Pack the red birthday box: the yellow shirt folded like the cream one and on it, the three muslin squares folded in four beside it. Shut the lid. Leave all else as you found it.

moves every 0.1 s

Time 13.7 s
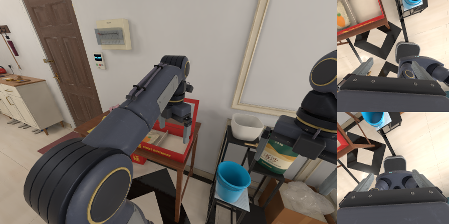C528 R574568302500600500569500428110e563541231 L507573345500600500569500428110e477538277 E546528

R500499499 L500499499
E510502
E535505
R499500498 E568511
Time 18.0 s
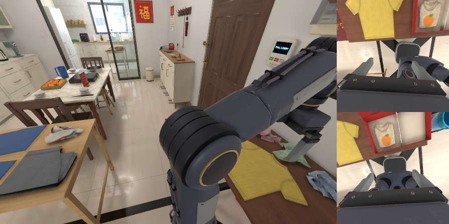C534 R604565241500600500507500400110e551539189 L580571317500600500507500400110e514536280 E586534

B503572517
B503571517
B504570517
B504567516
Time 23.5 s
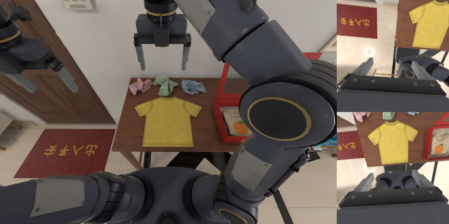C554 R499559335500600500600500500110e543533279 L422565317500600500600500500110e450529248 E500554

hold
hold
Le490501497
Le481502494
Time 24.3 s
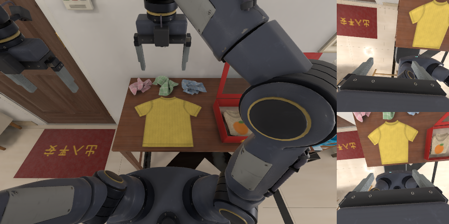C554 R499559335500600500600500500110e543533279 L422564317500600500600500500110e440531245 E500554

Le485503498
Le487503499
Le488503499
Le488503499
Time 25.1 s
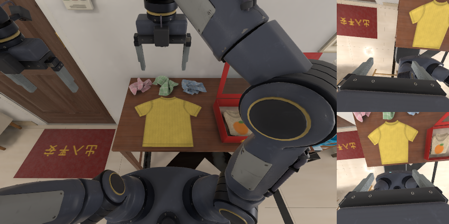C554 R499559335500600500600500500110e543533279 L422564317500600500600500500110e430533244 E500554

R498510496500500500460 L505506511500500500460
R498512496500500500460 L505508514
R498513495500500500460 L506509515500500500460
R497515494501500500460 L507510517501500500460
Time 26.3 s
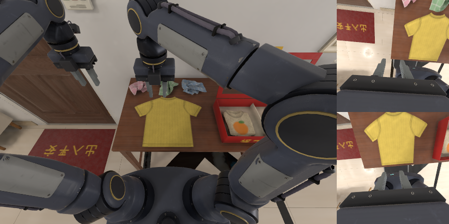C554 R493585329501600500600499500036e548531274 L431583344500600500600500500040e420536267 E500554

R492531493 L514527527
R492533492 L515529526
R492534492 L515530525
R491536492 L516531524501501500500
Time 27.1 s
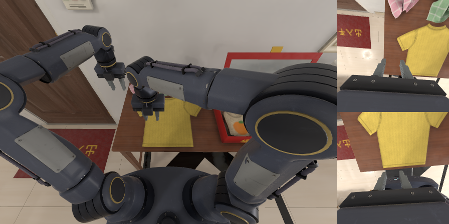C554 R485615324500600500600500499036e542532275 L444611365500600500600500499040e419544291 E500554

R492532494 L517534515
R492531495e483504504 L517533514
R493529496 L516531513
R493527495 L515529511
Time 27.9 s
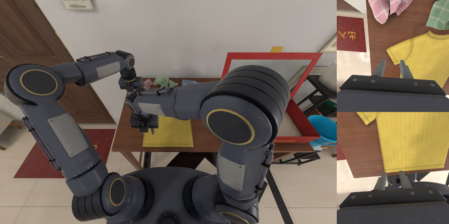C554 R478640320500600500600500499036e529536280 L456637376500600500600500499040e423554309 E500554

R495517497 L510520504
R496515498 L510518503
R497513498 L509516503
R497513498 L508515502
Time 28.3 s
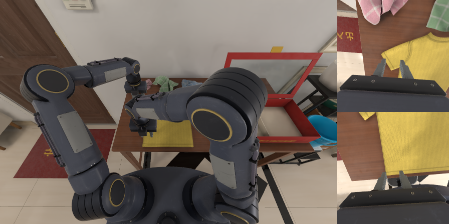C554 R476646320500600500600500499036e524539282 L460645377500600500600500499040e425558313 E500554

R497511498 L506513502
R499506498 L504507501
hold
L501499499
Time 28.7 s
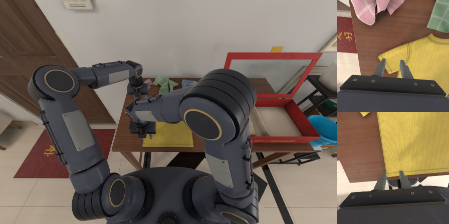C554 R475650319500600500600500499036e522540283 L462650378500600500600500499040e426560315 E500554

hold
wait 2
L501498498
R501498499
hold
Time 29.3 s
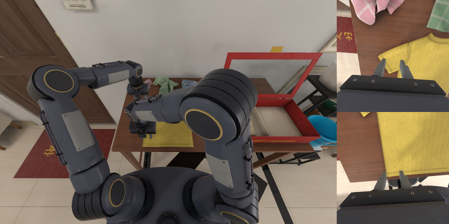C554 R475649319500600500600500499036e522540283 L462649378500600500600500499040e426560315 E500554

hold
R501501499
R501504498 L501503498
R501507497 L500507498
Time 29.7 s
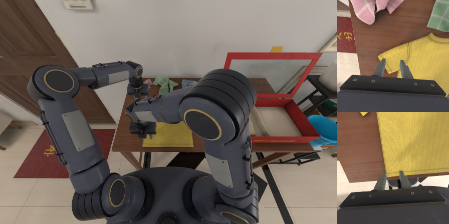C554 R475651319500600500600500499036e522540283 L462650378500600500600500499040e426560315 E500554

R500511497 L499512497
R500515496 L498515497
R500517495 L497517496
R501516496 L498515497500499501500
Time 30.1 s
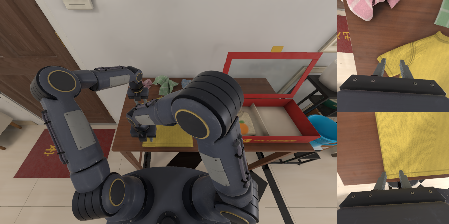C554 R475657318500600500600500499036e519542284 L461657377500600500600500500040e426561317 E500554

R501513497 L499512497
R501509497 L500509497500500500500
R501504498
R501501499500499500500 L500501499
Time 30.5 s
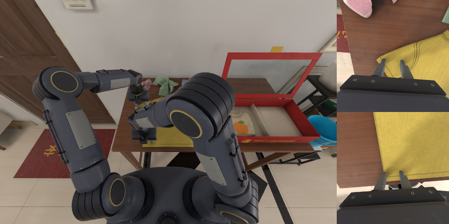C554 R475661317500600500600500499036e517543285 L460661376500600500600500500040e426563318 E500554

R501500499
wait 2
R501500499 L501500499
R501501499 L501501499
R501502499 L501502499
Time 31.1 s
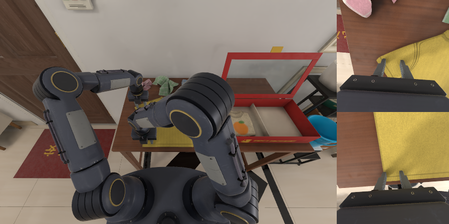C554 R475661317500600500600500500036e516543286 L460661376500600500600500500040e425563318 E500554

R501503499 L501502499
L501503499
R501502500
hold
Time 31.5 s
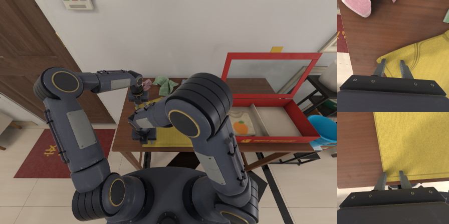C554 R475662317500600500600500500036e516544286 L460662376500600500600500500040e426563318 E500554

hold
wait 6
R501502499501500501491 L501503499500500500491
R502501499 L502502499
R504501499500500500500 L504502499
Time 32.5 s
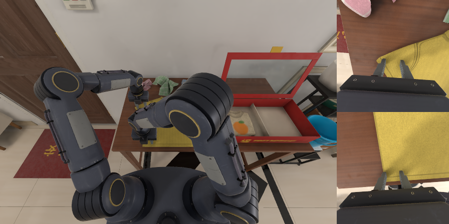C554 R475662317500600500600500500036e516544286 L460662376500600500600500500040e426563318 E500554

R505502500 L506502499
R505502500500500500491 L506502499
R505502499 L505502499500500500491
R505501499500500501491 L505502499
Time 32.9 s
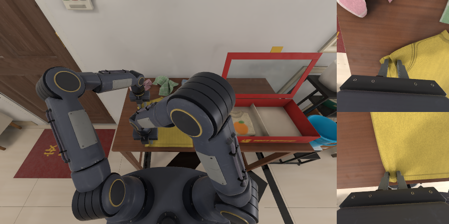C554 R477662317500600500600500500021e517543286 L462662377500600500600500500024e427563319 E500554

R505502499 L504502498500500500491
R504502499500500500495 L505502498
R505502499 L505502499499500500494
R505502499500500500497 L505502499
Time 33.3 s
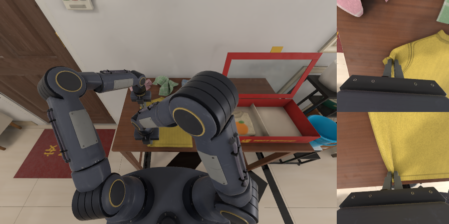C554 R478662317500600500600500500006e518543286 L464662377500600500600500500005e428564319 E500554

L503502499500500500497
hold
hold
R502502499500500500497
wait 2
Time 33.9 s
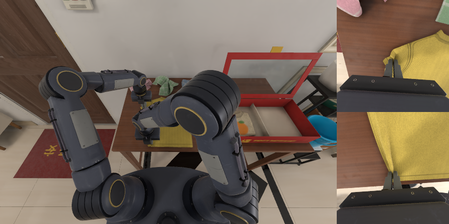C554 R479662317500600500600500500003e519543286 L464662377500600500600500500003e428564320 E500554

R502500499500500501500 L503499498500500502500
R502499499500500502500 L504496498500500503500
R502498499500500503500 L504493499500500504500
R502496499500501504500 L504490499500500504500
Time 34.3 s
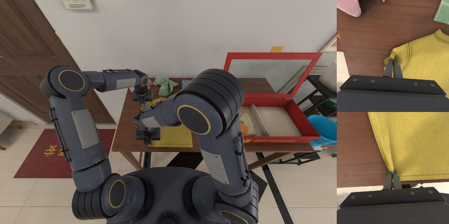C554 R479661317497600500600503500003e520542286 L465660376496600500600504500003e430563319 E500554

R502495499500501505500 L507489499500500505500
R502495499500500506500 L509488499500500506500
R503495499500500506500 L511488499500500506500
R503494500500500507500 L513487499500500507500
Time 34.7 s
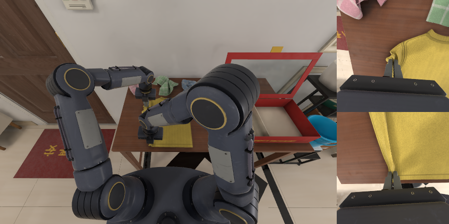C554 R480659317489599500599511500003e526540287 L469656376489599500599511500003e435561319 E500554

R505494499500500509500 L518485499500500510500
R507493499500500512500 L524484499500500512500
R509494499500500514500 L529486499500500513500
R510495499500500514500 L530489499500500514500
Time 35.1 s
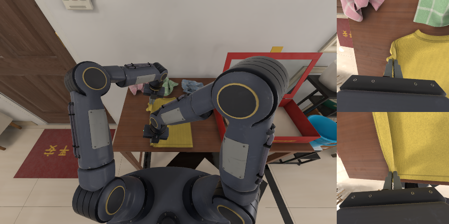C554 R483657317473596500596527500003e538538291 L478649376473596500596527500003e449560321 E500554

R510498499500500515500 L529496499500501515500
R509500499500500516500 L528502499500501516500
R508501499500500516500 L526507499500500516500
R507501499500500515500 L523509499500500515500
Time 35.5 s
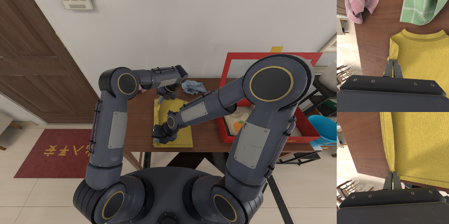C554 R486657317452588500588548500003e557541300 L490650376452588499588548499003e468567325 E500554

R506502499500500512500 L519509499501500513500
R505502500500500509500 L515508499501500509500
R503502499500500507500 L512508499500500507500
R502501499500500506500 L510509499500500506500
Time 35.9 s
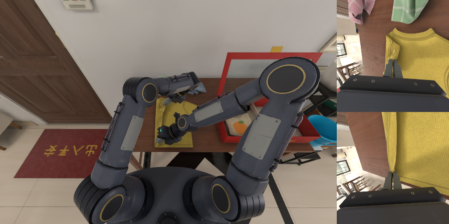C554 R488658317440580500580560500003e572549308 L497654376439579500579561500003e481576326 E500554

R502501499500500505500 L507508499500500505500
R502502499500500504500 L506507499501500504500
R501502499500500504500 L505506499500500503500
R501501499500500504500 L504505499500501503500
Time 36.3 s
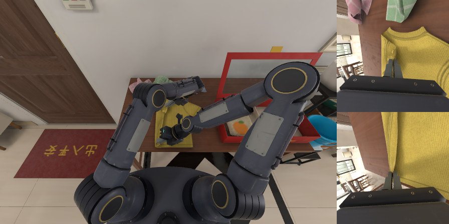C554 R489658317435576500576565500003e579555311 L500657376434575500575566500003e487582326 E500554

L502503499
hold
hold
hold
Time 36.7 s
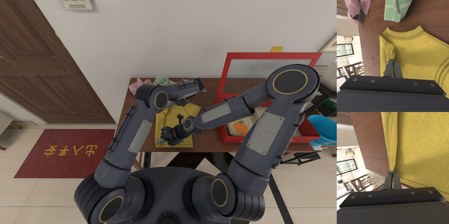C554 R490658317433574500574567500003e581557312 L501658376433574500574567499003e488583326 E500554

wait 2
R499500499 L498500499
R498500499
hold
L499499500
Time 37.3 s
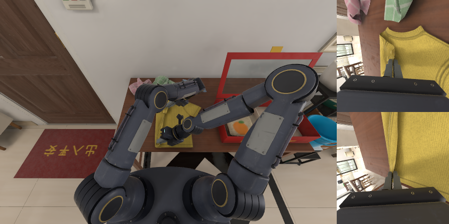C554 R489659317433575500575567500003e581557312 L500658376433574500574567499003e488583326 E500554

hold
hold
hold
R500500499500500498529 L500499499500499498529
R500499499500500496500 L501498499500499496500
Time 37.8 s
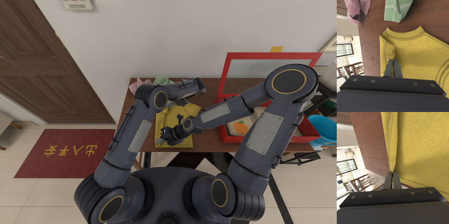C554 R489659317434575500575566499003e580556312 L500658376434575500575566500003e487583326 E500554

R501498499500500493500 L501497499500500493500e487493503
R501497499500500492500 L501497499500500492500
R501496500500500491500 L500496499500500491500
R502496500500500491500 L501497499500500491500
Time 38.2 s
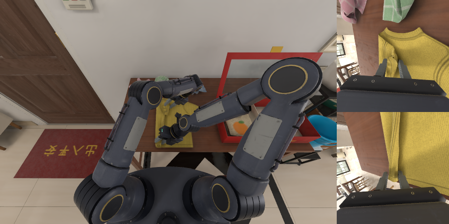C554 R490658317441581500581559499029e570547306 L501657376441581500581559500032e482579327 E500554

R501497499501500492500 L501496499501500492500
R501498500501500494500 L501497500501500494500
hold
hold
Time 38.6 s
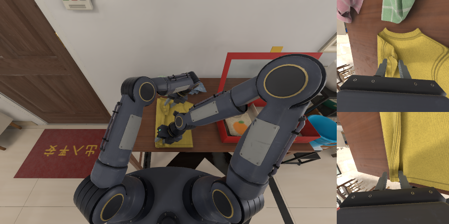C554 R491657317450587501587550500032e563542301 L502656376450586500586550500032e478575327 E500554

hold
hold
hold
R500499498500500497528 L499499498500500497528
R502498498500500494500 L499499498500500494500
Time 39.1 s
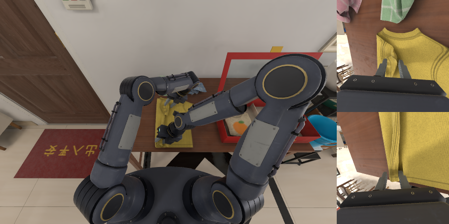C554 R491657317452588500588548500032e561542300 L502656376452588500588548500032e477575327 E500554

R502497498500499493500 L498498498500500492500
R502498499500500492500 L499499498500500492500
R502498499500500491500 L499499498499500491500
R503498499500500490500 L499499498499500490500
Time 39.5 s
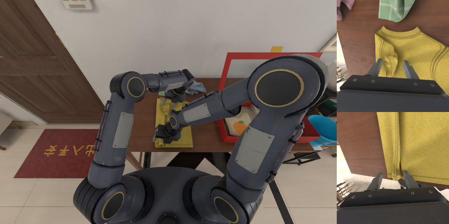C554 R492656316463593500593537500060e554538294 L502656375464593499593536500060e471571327 E500554

R503498499500500489500 L499499498500500489500
R503499498500500488500 L500499498500500488500
R503500498500500488500 L500499497500500487500
R503500499500500488500 L499500497500500488500
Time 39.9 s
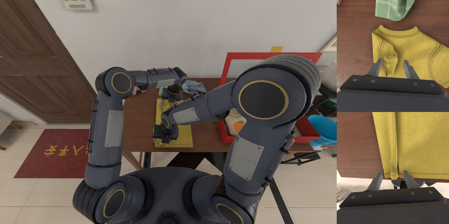C554 R494656316480598500598520500060e544536288 L502656375481598500598519500060e461568326 E500554

R502502500500500489500 L500502497500500489500
R502505499500500490500 L501505497500500491500
R502506499500500491500 L502507496500500491500
R502506499500500491500 L502507497500500491500
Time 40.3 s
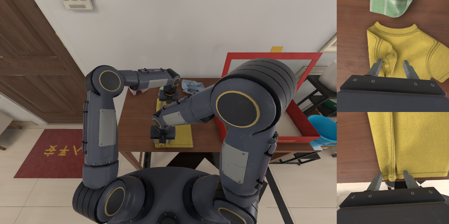C554 R495658316495600500600505500060e535536286 L502659374495600500600505500060e453566326 E500554

R503505499500500494500 L503505498500500493500
R505503499500500496500 L506503498500500496500
R508502499 L511501499
R509502499 L514501499
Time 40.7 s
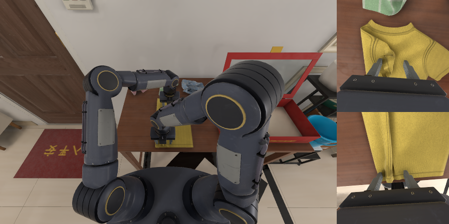C554 R497660316500600499600500500060e531537285 L505660374500600500600500500060e452567327 E500554

R510501499 L516501499
R510500499 L517500499e509507504
R510500499 L516500499
R509501499 L515500499
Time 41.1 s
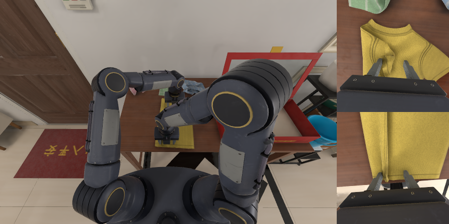C554 R501660316500600499600500500060e533537286 L512660373500600500600500500060e456570328 E500554

R508501499 L514500499
R508500499 L514500499
R508500500 L514499499
R507500500 L513499499
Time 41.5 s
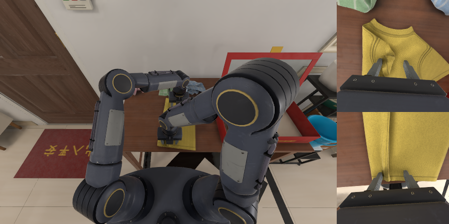C554 R504660316500600499600500500060e535536286 L517660373500600500600500500060e461571329 E500554

R506500499 L511500500
R505500499 L510500499
R505500499 L510500499
R505499499 L509500499
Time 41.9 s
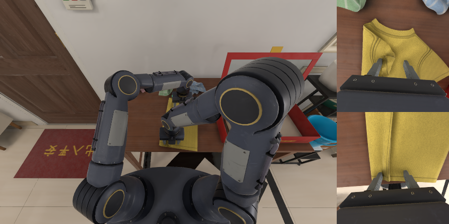C554 R507661316500600499600500500060e536536286 L522661373500600500600500500060e465573329 E500554

R504499499 L508499499
R503500499 L507499499
R502500499 L504500500
hold
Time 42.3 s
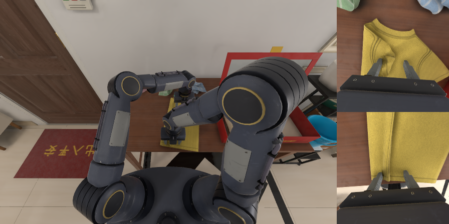C554 R508661316500600499600500500060e537536286 L525661374500600500600500500060e467574329 E500554

L500499499
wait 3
L500500499
R500500499501500500500
L500501500
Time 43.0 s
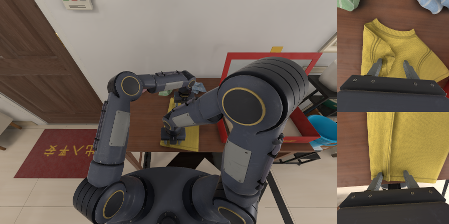C554 R508661316500600500600500500060e537536286 L525661373500600500600500500060e467574329 E500554

R500501499 L500501500500499499500
R500501500500499500500
R500500500500498500500 L499500500501498500500
R499499500500497500500 L496500500501497500500
